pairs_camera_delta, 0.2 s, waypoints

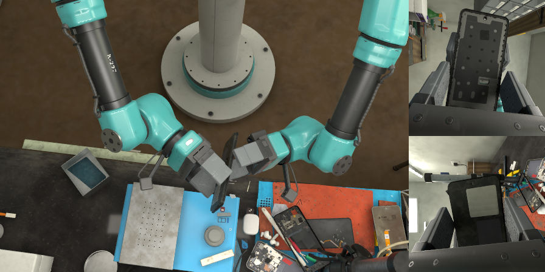R 22 90 840, 72 68 -12, -25 41 87, 74. L 62 58 867, -88 28 -38, 26 -40 -88, 74. Camera 1838, 0 -33 -94

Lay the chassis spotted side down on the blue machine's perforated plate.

R: position x=+0 y=+0 z=+0 rotation rx=+0.0 ry=-0.1 rz=+0.1 grip=-10 | L: grip=+16
